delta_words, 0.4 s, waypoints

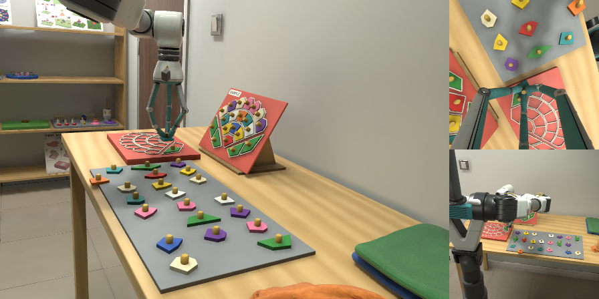R -148 260 1080, 0 100 -1, -89 0 45, 8, tips 0 -11 199, 8 4 199, -9 5 199. Base. Camera 1125, 2 26 96, 100 -6 0

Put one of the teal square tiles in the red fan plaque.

R left 25 down 4 away 42 ccw 29 close 8t500511496i488492494m513491494 B500500500
